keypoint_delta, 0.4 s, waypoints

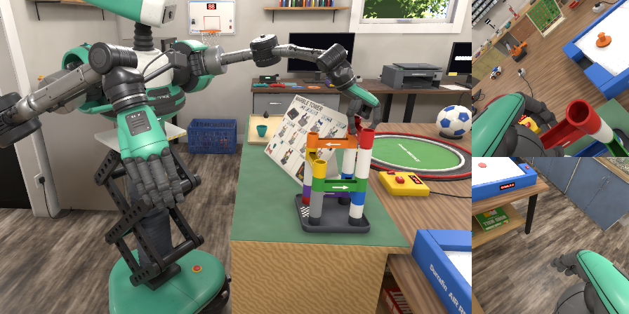R -123 265 540, 15 94 31, 36 24 -90, 96, tips 15 -12 123, 21 106 124, 4 106 125, -13 107 122, -28 104 102. L 356 293 896, -1 100 1, -100 -1 6, 21, tips 16 -28 124, 24 -64 125, 6 -64 125, -10 -43 56, -22 -42 51. Base. Camera 1338, 0 38 92, 100 0 0

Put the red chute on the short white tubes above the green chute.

R500499500499501500501501500 L500510500515500499485500501t502473490i498514495m499512495r500501500l500500500 B500500500
